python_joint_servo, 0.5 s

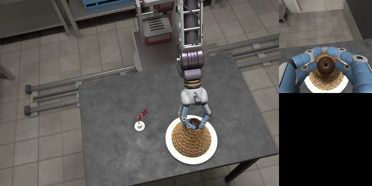R joints 5 50 102 0 -14 90, 902 -62 195, 67 -6 -74, -8 -100 0, 9, tips 18 -14 144, 18 11 143, -18 27 147, -18 -26 147. Torso joints 571. Camera 1222 -245 1075, -49 0 -87, 18 98 -10
arm.servo_j([0.086, 0.872, 1.778, -0.007, -0.245, 1.577])
arm.gripper.move(0.009)
arm.move_thumb(0.018, -0.014, 0.144)
arm.move_index(0.018, 0.011, 0.143)
arm.move_middle(-0.018, 0.027, 0.147)
arm.move_ring(-0.018, -0.026, 0.147)
torso.move(0.571)

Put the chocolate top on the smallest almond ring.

arm.servo_j([0.085, 0.874, 1.778, -0.003, -0.246, 1.571])
arm.gripper.move(0.064)
arm.move_thumb(0.018, -0.040, 0.147)
arm.move_index(0.018, 0.040, 0.147)
arm.move_middle(-0.018, 0.041, 0.146)
arm.move_ring(-0.018, -0.041, 0.146)
